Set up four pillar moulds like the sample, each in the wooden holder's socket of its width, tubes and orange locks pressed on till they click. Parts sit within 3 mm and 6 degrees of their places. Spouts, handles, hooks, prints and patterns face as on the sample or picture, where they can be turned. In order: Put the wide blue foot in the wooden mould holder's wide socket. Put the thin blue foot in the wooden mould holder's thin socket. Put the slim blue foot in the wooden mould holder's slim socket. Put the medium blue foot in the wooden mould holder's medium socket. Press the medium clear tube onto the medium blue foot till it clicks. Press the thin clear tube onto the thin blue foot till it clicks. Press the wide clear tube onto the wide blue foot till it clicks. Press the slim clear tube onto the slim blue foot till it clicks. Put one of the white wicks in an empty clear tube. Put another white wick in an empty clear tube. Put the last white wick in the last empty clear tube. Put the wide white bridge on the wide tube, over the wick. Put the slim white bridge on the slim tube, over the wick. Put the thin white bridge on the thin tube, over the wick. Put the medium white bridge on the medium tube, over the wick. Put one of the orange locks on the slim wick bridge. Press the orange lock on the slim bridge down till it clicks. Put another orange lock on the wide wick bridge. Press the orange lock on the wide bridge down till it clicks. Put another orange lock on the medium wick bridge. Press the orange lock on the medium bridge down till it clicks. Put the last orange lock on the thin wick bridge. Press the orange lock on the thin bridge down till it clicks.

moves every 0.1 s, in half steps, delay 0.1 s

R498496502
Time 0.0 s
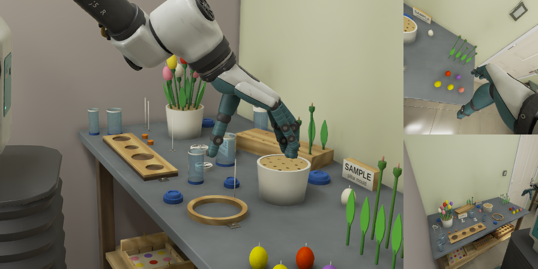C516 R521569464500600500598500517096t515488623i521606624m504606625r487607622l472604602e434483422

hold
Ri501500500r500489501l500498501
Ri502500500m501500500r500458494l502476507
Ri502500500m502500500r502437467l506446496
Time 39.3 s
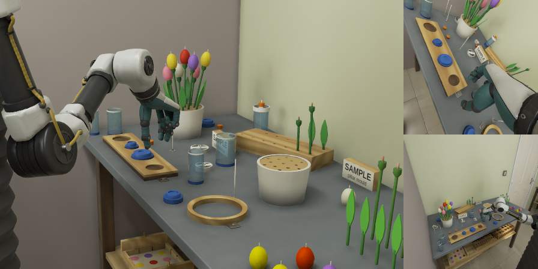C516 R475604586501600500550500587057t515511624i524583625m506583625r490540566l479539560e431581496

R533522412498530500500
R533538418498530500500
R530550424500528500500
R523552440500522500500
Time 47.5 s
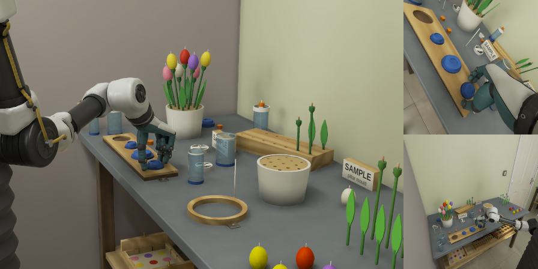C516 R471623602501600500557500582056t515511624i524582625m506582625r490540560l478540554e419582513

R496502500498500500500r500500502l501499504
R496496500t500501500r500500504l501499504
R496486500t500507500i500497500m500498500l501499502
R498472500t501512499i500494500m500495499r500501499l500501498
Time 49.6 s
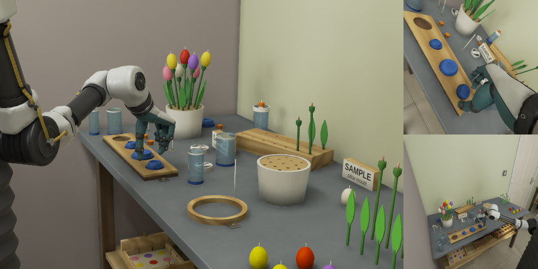C516 R471616602501600499557500582051t522506624i521587625m504559620r490534564l480535558e419582514

Rm501487491
Rm500489490
Rm500489489
Rm500490489
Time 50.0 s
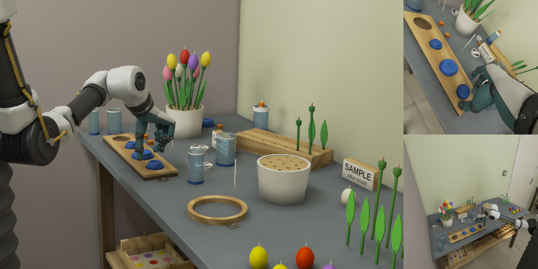C516 R471616602501600499557500582044t522506624i521587625m505545610r491535564l480535558e419582514

Rm500491488
Rm500492488
Rm500495489
Rm500498492
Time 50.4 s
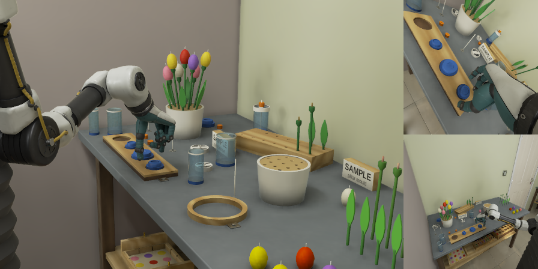C516 R471616602501600499557500582038t522506624i521587625m505531593r491535564l480535558e419582514

Rm500500494
Rm500501495
Rm500501495
Rm500502495
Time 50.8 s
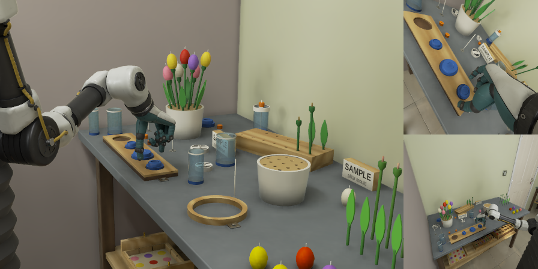C516 R471616602501600499557500582037t522506624i521587625m505529583r491535564l480535558e419582514

Rm500502495
Rm500502495
Rm500502495
Rm500503496
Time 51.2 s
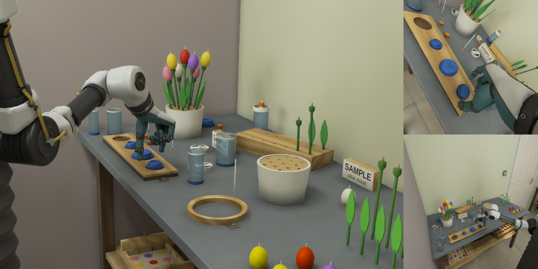C516 R471616602501600499557500582038t522506624i521587625m505532577r491535564l480535558e419582514

Rm500503496
Rm500503496
R502496498m500503496
R517486493500496502500
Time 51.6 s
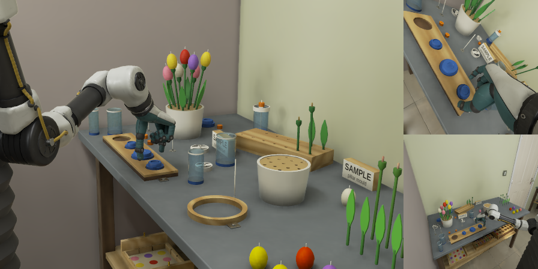C516 R471616602501600499557500582040t522506624i521587625m505535571r491535564l480535558e419582514

R535472485498494504500
R554458474496492506500
R563450467493490507500
R565448461493490509500
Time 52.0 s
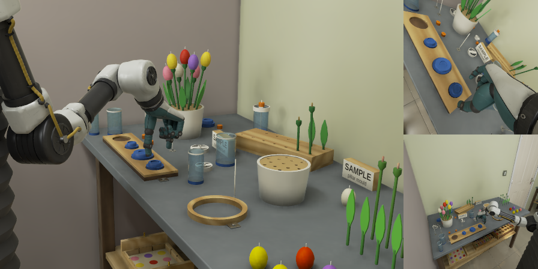C516 R476613600499600498555502584041t522506624i521587625m505537568r491535564l480535558e428580511

R564446457493492509500
R564448455493494509500
R564452453493494509500
R566460451491494509500
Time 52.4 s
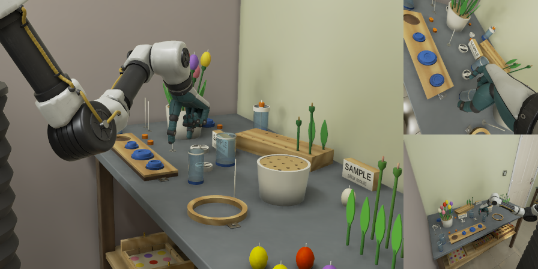C516 R492601590493599492548511587041t522506624i521587625m505537568r491535564l480535558e450573504

R569466447491494511500
R567474445493494511500
R569480439493494511500
R565488439495494512500
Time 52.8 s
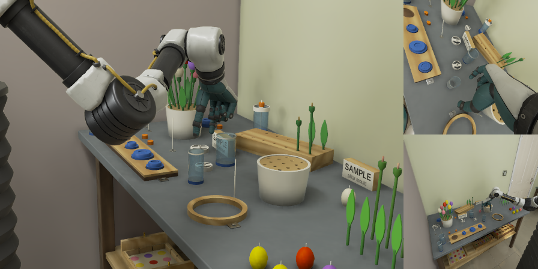C516 R507594578485598485543520588041t522506624i521587625m505537568r491535564l480535558e468560494

R563496437497494512500
R562502431497494514500
R558504428499494514500
R554506426503496512500
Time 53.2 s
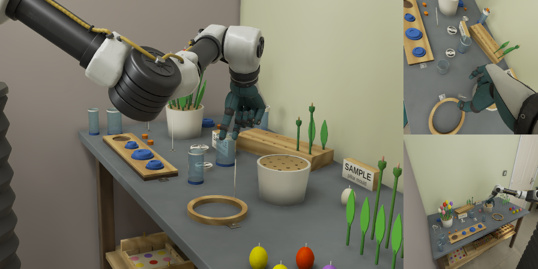C516 R521594564477596481537526589041t522506624i521587625m505537568r491535564l480535558e478546485

R551506422505496512500
R545502419507498513500
R540500423507498513500
R531498436507498511500
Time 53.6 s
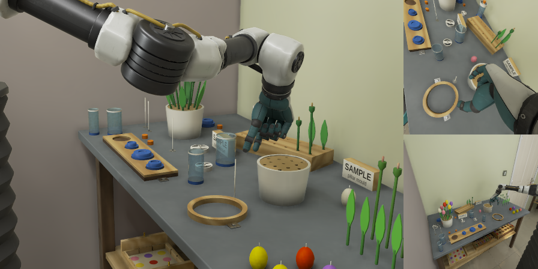C516 R531595550470594483532527591041t522506624i521587625m505537568r491535564l480535558e484534477

R520498453505498508500
R506496474502500504500
hold
hold
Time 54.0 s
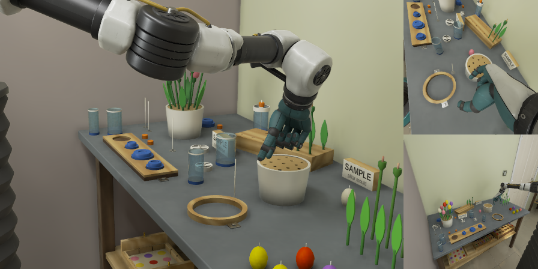C516 R537596538463592487529525592041t522506624i521587625m505537568r491535564l480535558e485529476

R496496500
hold
hold
B504498505
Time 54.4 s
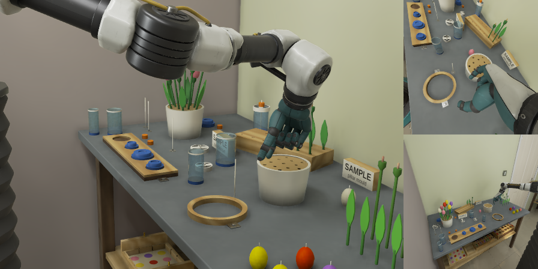C516 R537596538463592487529525592041t522506624i521587625m505537568r491535564l480535558e485529476

B510494515
B517490526
B524487536
B531484545
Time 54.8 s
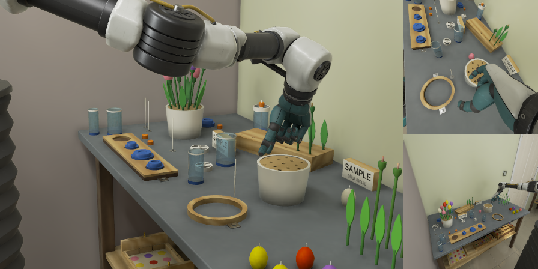C516 R538595547464592485525525593041t522506624i521587625m505537568r491535564l480535558e490529484

B537481554
B542479561
R496496502 B546477567
B548476571
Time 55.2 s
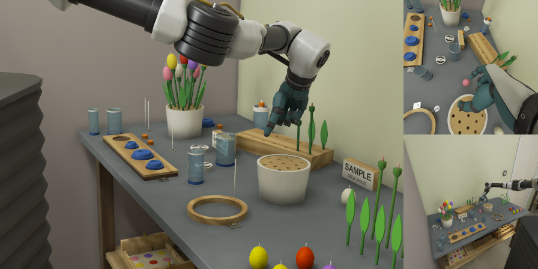C516 R543596587466592480510525596041t522506624i521587625m505537568r491535564l480535558e504530517

B550476573
B551475574
B551475574
B548476570
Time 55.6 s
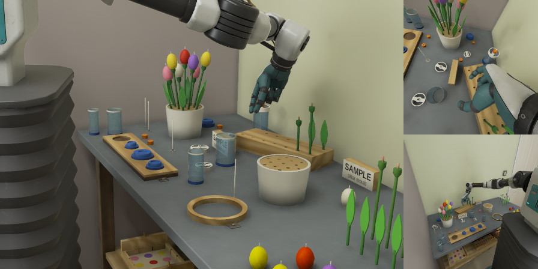C516 R537596643472592473488525596041t522506624i521587625m505537568r491535564l480535558e515529565

B546477568
B542479562
B537481555
B532483547
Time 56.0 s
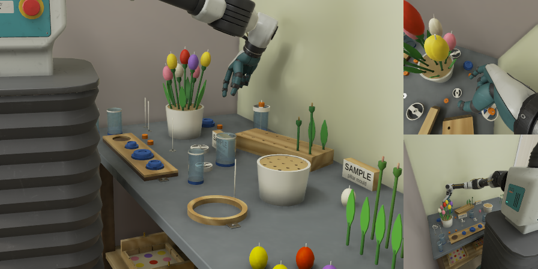C516 R521596693478592467469526591041t522506624i521587625m505537568r491535564l480535558e516529611

B526487538
B519490529
B512493519
B505497508
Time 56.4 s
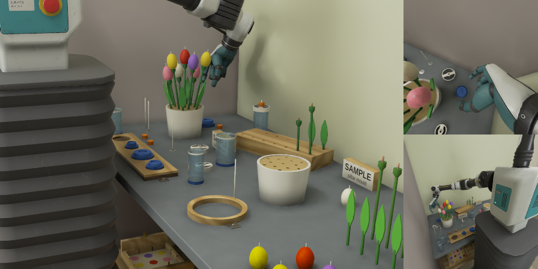C516 R506596720482592464458526587041t522506624i521587625m505537568r491535564l480535558e512528638

hold
hold
hold
hold
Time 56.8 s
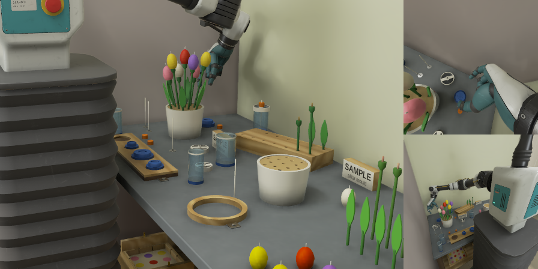C516 R505595722483592464457525586041t522506624i521587625m505537568r491535564l480535558e511528641

hold
hold
hold
hold
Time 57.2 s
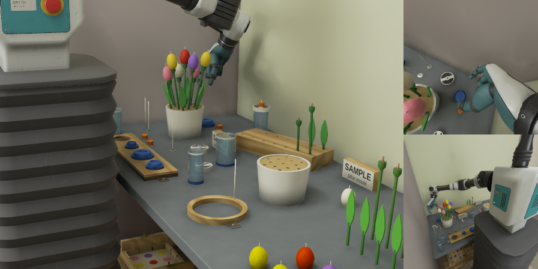C516 R505596722483592464457525586041t522506624i521587625m505537568r491535564l480535558e510529641

hold
R495510492502504506500
R489526489505508512500
R487540487509512517500
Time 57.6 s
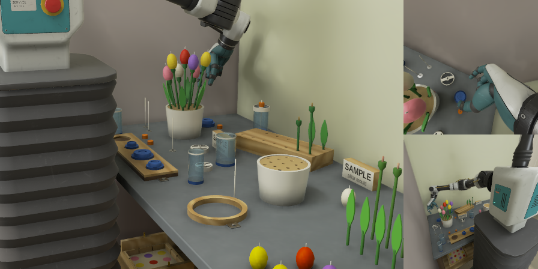C516 R504597722481592465457524587041t522506624i521587625m505537568r491535564l480535558e511529641

R489542487512516521500
R499542484512520521500
R511540483512524519500
R522546480513524515500
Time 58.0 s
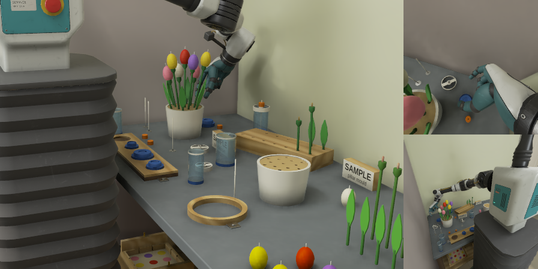C516 R502606720465590475465512593041t522506624i521587625m505537568r491535564l480535558e512530637

R524550476513522511500
R518546481509516507500
R509534489506510502500
R498518496
